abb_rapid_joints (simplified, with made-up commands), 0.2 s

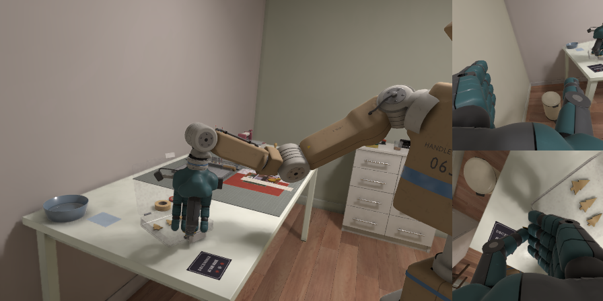R joints 43 33 71 31 -107 110, 631 -401 77, 7 0 -100, -30 -95 -2, 0, tips 0 -10 179, 43 11 183, 14 12 183, -14 11 183, -43 11 183. L joints 9 47 107 98 -32 30, 624 268 261, 77 -63 -10, -64 -73 -24, 156, tips 0 97 180, 43 -93 183, 14 -93 183, -14 -93 183, -43 -93 183. Torso joints 413. Camera 898 347 510, -43 -87 -24, -90 42 7
T_ROB_R: MoveAbsJ [42.6,32.6,71.0,31.1,-107.1,109.9], v10, fine, tool0;
T_ROB_R: g_MoveTo 0.0;
T_ROB_R: Set_thumb [0.0,-10.4,179.3];
T_ROB_R: Set_index [42.7,11.5,183.1];
T_ROB_R: Set_middle [14.2,11.5,183.1];
T_ROB_R: Set_ring [-14.2,11.5,183.1];
T_ROB_R: Set_little [-42.7,11.4,183.1];
T_ROB_L: MoveAbsJ [8.7,47.2,107.4,98.0,-32.4,30.0], v10, fine, tool0;
T_ROB_L: g_MoveTo 156.4;
T_ROB_L: Set_thumb [0.0,96.6,180.2];
T_ROB_L: Set_index [42.7,-93.4,183.4];
T_ROB_L: Set_middle [14.2,-93.4,183.4];
T_ROB_L: Set_ring [-14.2,-93.4,183.4];
T_ROB_L: Set_little [-42.7,-93.4,183.4];
Set_torso [413.3];

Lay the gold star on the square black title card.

T_ROB_R: MoveAbsJ [39.2,28.6,80.1,28.8,-110.2,114.5], v300, fine, tool0;
T_ROB_R: Set_thumb [0.0,-0.4,175.3];
T_ROB_R: Set_index [42.7,7.5,181.8];
T_ROB_R: Set_middle [14.2,7.6,181.8];
T_ROB_R: Set_ring [-14.2,7.6,181.8];
T_ROB_R: Set_little [-42.7,7.5,181.8];
T_ROB_L: MoveAbsJ [8.7,47.2,107.4,97.8,-32.4,30.0], v10, fine, tool0;
